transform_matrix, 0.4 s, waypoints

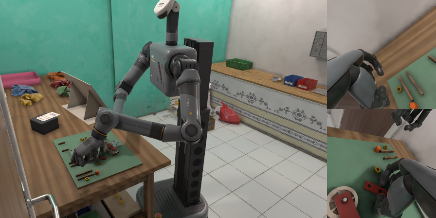R 486 132 789, 0 0 -100, 64 76 0, 8, tips 17 29 108, 25 63 109, 6 44 75, -13 40 67. L 550 289 878, 0 0 -100, -97 -24 0, 11, tips 17 -27 108, 26 -66 109, 6 -44 75, -13 -40 67. Base. Camera 569 1180 1511, -35 -85 -40, -93 37 3
right matrix: -0.765 0.645 -0.001 0.486 0.645 0.765 0.000 0.132 0.000 -0.001 -1.000 0.789; gripper: 0.008; thumb: 0.017 0.029 0.108; index: 0.025 0.063 0.109; middle: 0.006 0.044 0.075; ring: -0.013 0.040 0.067
left matrix: 0.239 -0.971 0.005 0.550 -0.971 -0.239 -0.002 0.289 0.003 -0.004 -1.000 0.878; gripper: 0.011; thumb: 0.017 -0.027 0.108; index: 0.026 -0.066 0.109; middle: 0.006 -0.044 0.075; ring: -0.013 -0.040 0.067
base: 0.000 0.000 0.000

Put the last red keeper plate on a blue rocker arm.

right matrix: -0.764 0.645 -0.001 0.486 0.645 0.764 0.000 0.132 0.000 -0.001 -1.000 0.789; thumb: 0.017 0.026 0.108; index: 0.025 0.059 0.109
left matrix: 0.239 -0.971 0.005 0.550 -0.971 -0.239 -0.002 0.289 0.003 -0.004 -1.000 0.879
